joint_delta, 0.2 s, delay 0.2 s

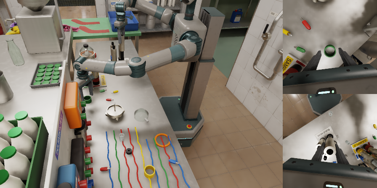R joints 107 32 -89 110 -74 94 -72, 539 -113 235, 0 0 -100, 49 87 0, 42. L joints 85 32 -89 52 87 -86 -13, 782 351 37, 0 0 -100, 55 83 0, 76. Torso joints 600. Base. Camera 531 1359 888, -9 -77 -64, -100 9 4

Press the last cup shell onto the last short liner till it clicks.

R432506461533420445517487 L500500500499500501500500 B500500500
